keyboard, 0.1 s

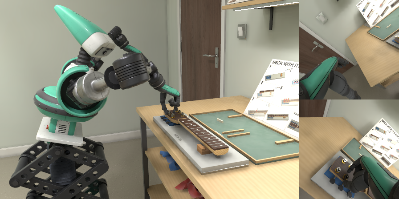R 77 363 1204, -1 100 -1, 93 1 36, 13, tips 15 27 125, 15 66 125, 6 44 72, -10 41 64, -22 40 57. L -82 208 1537, 0 100 0, -97 0 -26, 96, tips 15 12 123, 21 -106 124, 4 -106 125, -13 -107 122, -28 -104 102. Base. Camera 432, -1 25 97, 100 5 0

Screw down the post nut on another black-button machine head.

R> q10 x1
